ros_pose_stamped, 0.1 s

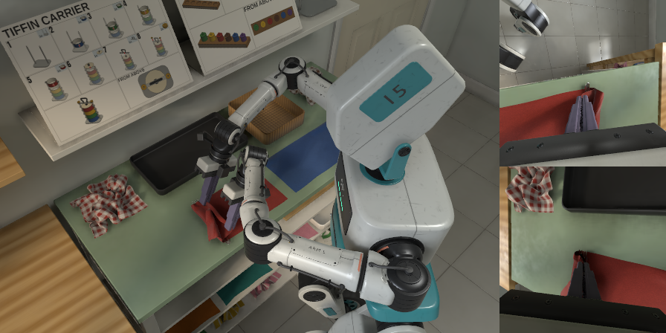R 520 -194 824, 30 27 -92, -68 -61 -40, 3. L 434 -102 818, 28 25 -93, 68 62 38, 2. Base. Camera 360 675 1942, 1 -67 -74, -100 -2 0
right_pose: {position: {x: 0.5204, y: -0.1937, z: 0.8237}, orientation: {x: -0.894, y: 0.399, z: -0.083, w: 0.187}}
right_gripper: {position: 0.0030}
left_pose: {position: {x: 0.4341, y: -0.1019, z: 0.8178}, orientation: {x: 0.396, y: 0.898, z: 0.175, w: 0.080}}
left_gripper: {position: 0.0024}
base: {forward: 0.0000, left: 0.0000, turn_left: 0.000}

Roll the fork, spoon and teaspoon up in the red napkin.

right_pose: {position: {x: 0.5159, y: -0.1987, z: 0.8175}, orientation: {x: -0.897, y: 0.400, z: -0.076, w: 0.172}}
right_gripper: {position: 0.0058}
left_pose: {position: {x: 0.4313, y: -0.1045, z: 0.8114}, orientation: {x: 0.399, y: 0.904, z: 0.139, w: 0.063}}
left_gripper: {position: 0.0057}
